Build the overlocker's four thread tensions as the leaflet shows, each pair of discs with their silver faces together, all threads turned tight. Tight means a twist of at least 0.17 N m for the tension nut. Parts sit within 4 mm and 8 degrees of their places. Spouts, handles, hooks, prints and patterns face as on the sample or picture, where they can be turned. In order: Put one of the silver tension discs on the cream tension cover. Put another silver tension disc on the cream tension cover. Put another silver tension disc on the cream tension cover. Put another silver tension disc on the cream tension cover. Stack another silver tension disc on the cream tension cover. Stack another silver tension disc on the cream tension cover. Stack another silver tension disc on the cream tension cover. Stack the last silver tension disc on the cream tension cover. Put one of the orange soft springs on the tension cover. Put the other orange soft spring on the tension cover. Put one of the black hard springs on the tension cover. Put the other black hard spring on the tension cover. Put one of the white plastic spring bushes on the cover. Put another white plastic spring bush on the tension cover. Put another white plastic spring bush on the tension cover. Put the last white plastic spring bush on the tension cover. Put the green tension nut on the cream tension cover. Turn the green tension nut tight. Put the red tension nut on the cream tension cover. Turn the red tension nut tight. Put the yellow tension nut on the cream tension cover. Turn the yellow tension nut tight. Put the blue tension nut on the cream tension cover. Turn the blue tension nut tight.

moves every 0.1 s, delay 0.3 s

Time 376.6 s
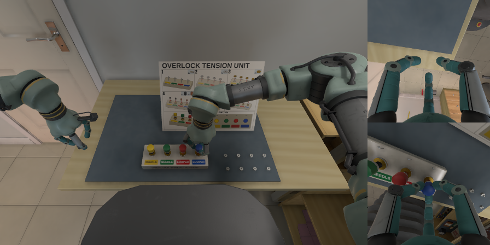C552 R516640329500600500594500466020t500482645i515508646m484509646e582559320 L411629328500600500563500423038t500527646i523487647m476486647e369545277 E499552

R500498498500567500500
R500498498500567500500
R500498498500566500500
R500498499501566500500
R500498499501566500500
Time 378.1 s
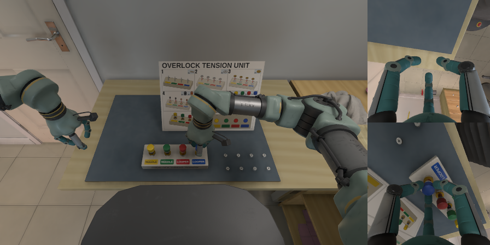C552 R516640329500600500409500458025t500479646i518509646m482510646e585581315 L411629329500600500563500423038t500527646i523487647m476486647e369545277 E499552

Rt500500499i501501500m499500500
Rt500499501i502502500m498501500
Rt500498501i503502500
Rt500498501
hold
Rt500499501m499501500
hold
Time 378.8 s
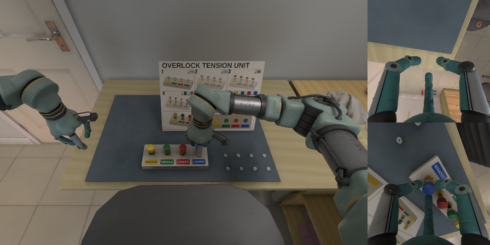C552 R516640330500600500409500458034t500475646i522512646m479512646e585581315 L411629329500600500563500423038t500527646i523487647m476486647e369545277 E499552

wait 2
R501499499500487500500
R501498499500472500500
R501498499500454501500
R501498499500443501500
R501499498500436500500
R501499499500434500500
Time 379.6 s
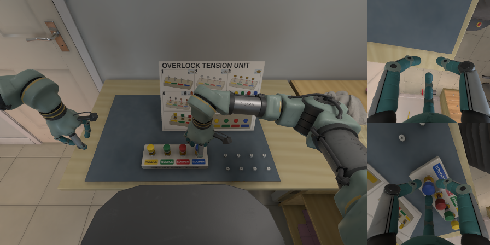C552 R516640330501600500420500441035t500474647i522513646m478513646e585578316 L411629329500600500563500423038t500527646i523487647m476486647e369545277 E499552

R501499499500434500500
R501498499500434501500
R501498499500433501500
R501498499500433500500
R501499499500433500500
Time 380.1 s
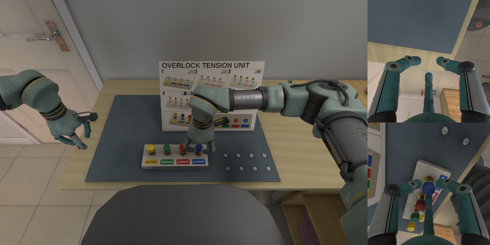C552 R516640330500600500504500400035t500474647i522513646m478513646e584568318 L411629329500600500563500423038t500527646i523487647m476486647e369545277 E499552

R501499499500434500500
R501499499500434501500
R501498499500434501500
R501498499500433500500
R501498499500433500500
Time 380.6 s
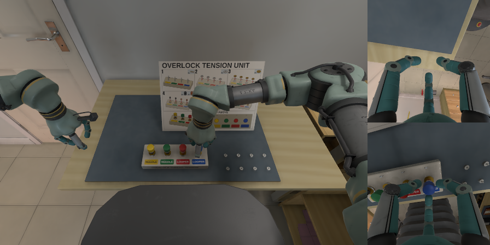C552 R516640329500600500582500443035t500474647i522513646m478513646e583560320 L411629329500600500563500423038t500527646i523487647m476486647e369545277 E499552

R501499499500434500500
R501499499500434500500
R501499499500434500500
R501498499500433500500
R501498499500433501500
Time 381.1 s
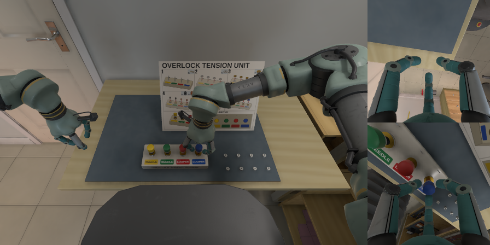C552 R516640329500600500592500539035t500474647i522513646m478513646e580552321 L411629329500600500563500423038t500527646i523487647m476486647e369545277 E499552

R501499499500433500500
R501499499500434500500
R501499499500435500500t500505500i497498500m503498500
R501498499500443500500i496498500m504498500
R501498498500453500500t500505500i496498500
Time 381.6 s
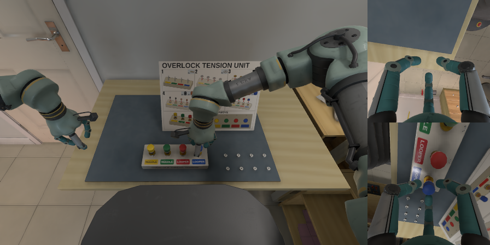C552 R516640329500600500504500600035t500474647i522513646m478513646e575543322 L411629329500600500563500423038t500527646i523487647m476486647e369545277 E499552

R501499499500471500500t500505500i496498500m504498500
Rt500501500i496498500m504498500
Ri496498500m499500500
R500500499500502500500t500506498i495497498m505497498
R501500499500513500500t500517492i483490490m517490490
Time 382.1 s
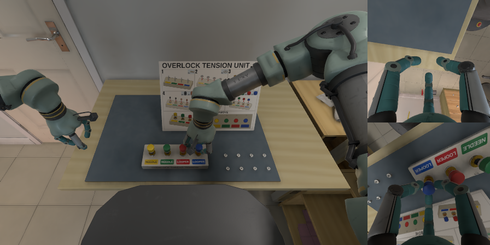C552 R516640329500600500439500579026t500480647i518511646m481511646e573539322 L411629329500600500563500423038t500527646i523487647m476486647e369545277 E499552

R501500499500528500500t500521490i478487486m523487487
R501499499500545500500t500519490
R500499499500557500500t500518491
R500499499501564500500t500520489i476486484m523486485
R500499499501566500500t500522487i474485481m526485482
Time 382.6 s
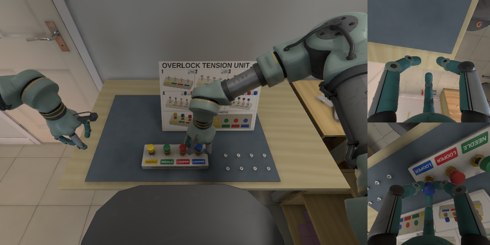C552 R516640329500600500448501585021t500482646i516509646m484510646e573540323 L411629329500600500563500423038t500527646i523487647m476486647e369545277 E499552

R501499499501567500500t500525486i471483479m528484480
R501498500500567501500t500524486i472483479
R501498500500567500500m529484480
R501498499500566500500
R501498499501566500500
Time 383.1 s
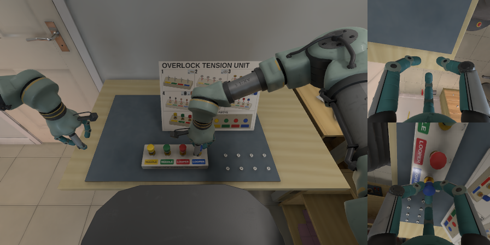C552 R516640329500600500547500588020t500483646i515510646m484509645e578548322 L411629329500600500563500423038t500527646i523487647m476486647e369545277 E499552

R501498499501567500500
R501498499500567500500
R502498499500567500500
R502498498500566500500
R501498498500566500500
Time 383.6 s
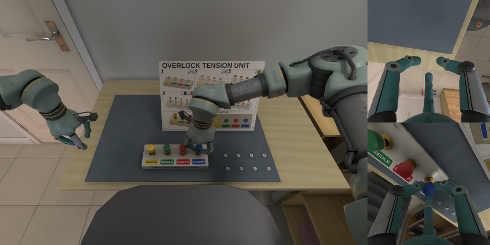C552 R516640329500600500599500517020t500483646i515509646m484509645e581554321 L411629329500600500563500423038t500527646i523487647m476486647e369545277 E499552

R501498498500567500500
R501498498500567500500
R501498498500567500500
R501498498500566500500
R501498498500566500500
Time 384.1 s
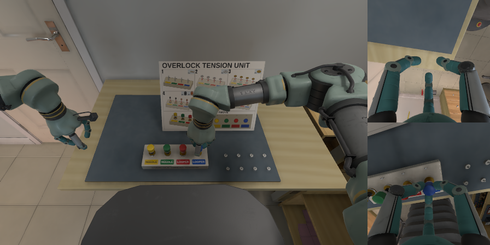C552 R516640329500600500566500425020t500483646i516509646m484509645e584562319 L411629328500600500563500423038t500527646i523487647m476486647e369545277 E499552

R501498498500566500500
R500498498500567500500i472482478m529486480
R500498498500565500500
R500498498500558500500
R500498498500546500500t500518490i478486485m522488486
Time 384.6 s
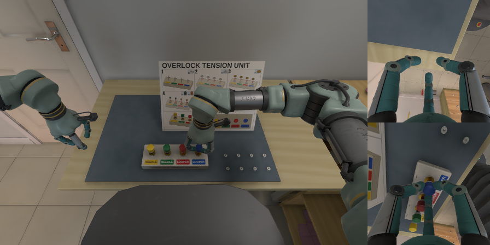C552 R516640330500600500471500404019t500483646i515509646m484509645e585572317 L411629328500600500563500423038t500527646i523487647m476486647e369545277 E499552

R500498498500529500500t500506497i492495496m508496496
Rt500499500i500501500m499500500
Rt500498500i501501500m498501500
Rt500498500i502502500m498502500
Rt500497500i503502500m497502500
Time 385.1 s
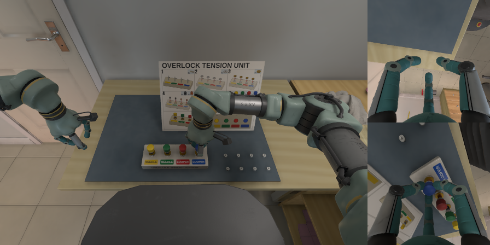C552 R516640329500600500411501455020t500482646i516509646m484509646e585579315 L411629328500600500563500423038t500527646i523487647m476486647e368545277 E499552

Rt500496500i504503500m496503500
R501498499t500495500i503502500
Rt500497500
Rt500499500m499501501
R501499499
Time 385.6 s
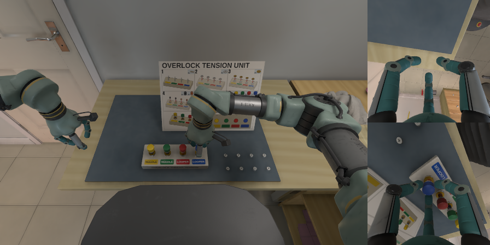C552 R516640329500600500409501458032t500476646i521512646m479512646e585580315 L411629329500600500563500423038t500527646i523487647m476486647e369545277 E499552

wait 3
R501499499500487500500
R501499499500472500500
R501498499500454500500
R501498499500443501500
R501498499500436501500
